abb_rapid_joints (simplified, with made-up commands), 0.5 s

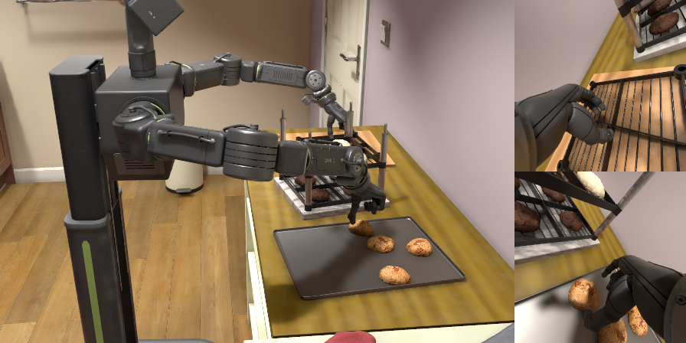R joints 99 44 -115 95 85 -34 17, 583 -142 904, 0 0 -100, 78 63 0, 43, tips 13 1 100, 13 77 100, 6 37 62, -9 34 55, -18 33 50. L joints 83 64 -90 73 108 -50 -33, 597 392 913, 0 0 -100, -83 55 0, 34, tips 12 -16 105, 20 -62 105, 5 -62 105, -8 -34 55, -17 -33 50. Torso joints 688. Camera 319 -1362 1551, 0 92 -39, 100 -1 -1
T_ROB_R: MoveAbsJ [99.3,43.6,-115.2,94.9,84.9,-34.5,16.7], v10, fine, tool0;
T_ROB_R: g_MoveTo 42.9;
T_ROB_R: Set_thumb [13.1,1.4,99.8];
T_ROB_R: Set_index [12.7,77.1,100.1];
T_ROB_R: Set_middle [5.6,36.7,62.1];
T_ROB_R: Set_ring [-8.6,33.9,55.1];
T_ROB_R: Set_little [-18.1,33.0,50.0];
T_ROB_L: MoveAbsJ [83.0,63.8,-90.3,72.8,108.1,-49.8,-32.7], v10, fine, tool0;
T_ROB_L: g_MoveTo 33.6;
T_ROB_L: Set_thumb [12.2,-16.0,104.7];
T_ROB_L: Set_index [19.7,-62.1,104.9];
T_ROB_L: Set_middle [5.2,-62.3,105.1];
T_ROB_L: Set_ring [-8.1,-33.8,55.4];
T_ROB_L: Set_little [-17.5,-32.9,50.3];
Set_torso [688.5];

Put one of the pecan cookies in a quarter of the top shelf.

T_ROB_R: MoveAbsJ [99.4,43.7,-115.2,95.0,85.0,-34.6,16.6], v10, fine, tool0;
T_ROB_R: Set_thumb [13.0,2.0,99.7];
T_ROB_R: Set_middle [5.6,36.7,62.2];
T_ROB_R: Set_ring [-8.7,33.8,54.8];
T_ROB_R: Set_little [-17.7,32.4,49.2];
T_ROB_L: MoveAbsJ [80.8,63.2,-91.0,71.9,109.0,-47.2,-34.2], v50, fine, tool0;
T_ROB_L: g_MoveTo 33.9;
T_ROB_L: Set_thumb [12.1,-16.0,104.7];
T_ROB_L: Set_index [19.7,-62.2,104.9];
T_ROB_L: Set_middle [5.1,-62.8,105.6];
T_ROB_L: Set_ring [-8.1,-34.2,55.6];
T_ROB_L: Set_little [-17.3,-32.9,50.5];
